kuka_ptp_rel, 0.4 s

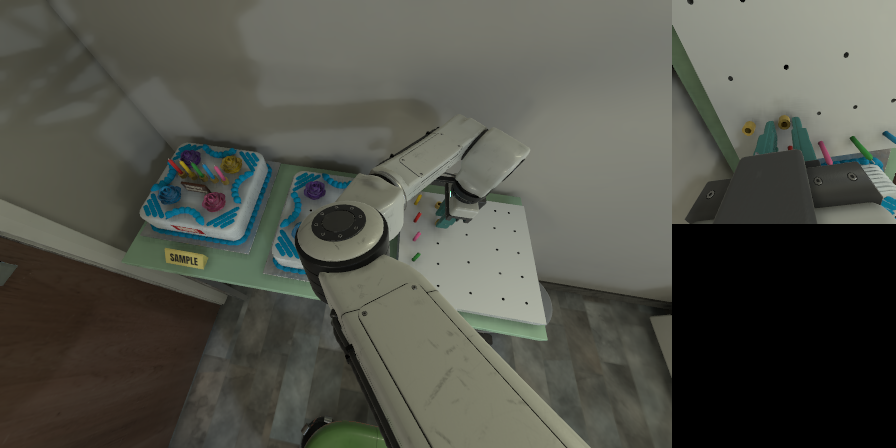R joints -45 65 95 81 -66 -82 52, 827 -14 35, 0 0 -100, -100 0 0, 24. Torso joints 506. Base. Head 10 64. Camera 503 206 579, 43 8 -90, 17 -99 0

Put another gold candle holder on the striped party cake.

PTP_REL {A1 0.32, A2 -1.30, A3 0.45, A4 -1.71, A5 1.00, A6 1.28, A7 0.86}
